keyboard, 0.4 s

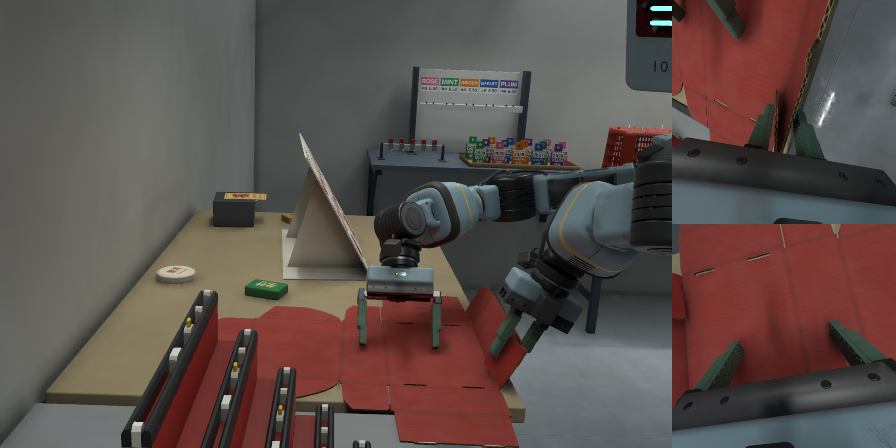R 122 466 1098, -1 81 -59, -100 0 2, 109. L 281 445 1014, -43 90 0, 90 43 -1, 26. Base. Camera 484, 1 24 97, 100 -4 0

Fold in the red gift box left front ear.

L> d13 r63 s13 i2 q6 l1 x5
